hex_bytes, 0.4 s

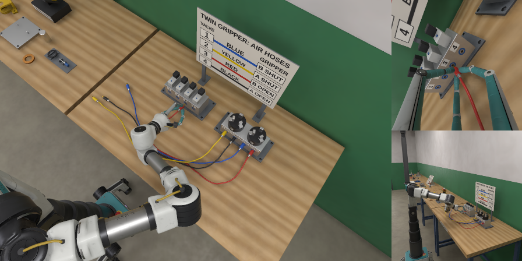R -67 1069 556, 48 52 71, -28 86 -43, 12, tips 0 -12 199, 11 6 198, -11 6 198. Camera 1998, 0 92 38, 100 -1 0

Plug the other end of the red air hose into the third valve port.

80D79B87480A7F77F6FFF800800800800800800800800800
